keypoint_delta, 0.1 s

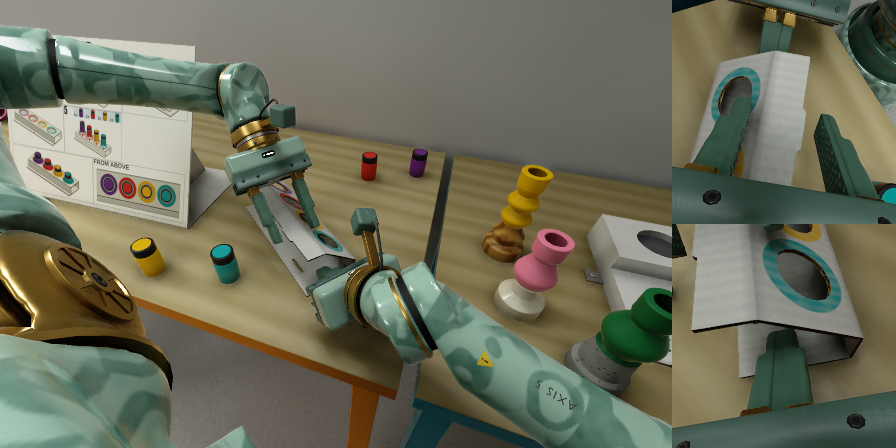R -16 375 312, -43 58 69, 84 -1 54, 0. L -60 310 346, 39 72 -58, -84 2 -54, 49. Base. Head 49 41. Camera 393, 0 66 75, 100 0 0

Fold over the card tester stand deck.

R501508500504508495504508495 L484517495504494498497496493
